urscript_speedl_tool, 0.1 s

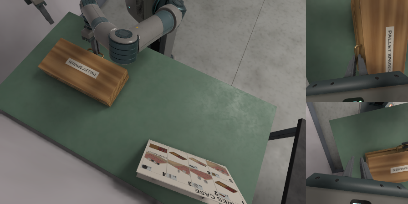R -540 722 727, 1 100 -1, 68 -1 -73, 22. L -296 824 595, -11 97 -23, -43 -26 -86, 10. Base. Camera 900, 4 94 33, 100 -4 0

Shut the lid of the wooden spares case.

speedl(in_tool([0.000, 0.000, 0.000, 0.00, 0.00, 0.00]), a=5) # right
rq_move(210) # right
speedl(in_tool([0.000, -0.008, 0.013, 0.00, 0.00, 0.00]), a=5) # left
rq_move(242) # left
set_base([0.000, 0.000, 0.00])
